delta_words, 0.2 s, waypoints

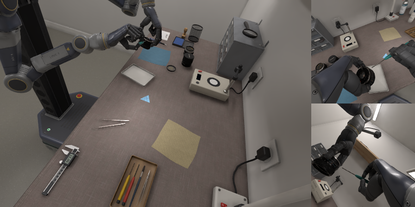R 8 365 636, 94 34 -8, 34 -88 32, 0, tips 17 36 107, 19 54 108, 7 46 63, -10 43 56, -22 42 51. L 19 409 743, -33 91 -26, -92 -24 30, 55, tips 14 -14 124, 24 -83 125, 6 -84 125, -10 -43 55, -22 -42 51. Camera 596, 12 75 65, 99 -16 0

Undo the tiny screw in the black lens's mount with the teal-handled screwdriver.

R away 1 tipaway 1 tipleft 2 open 1t501506497i501493495m500500500r500500500l500500500 L up 1 close 15t504459487i497521496m500521494r500500500l500500500
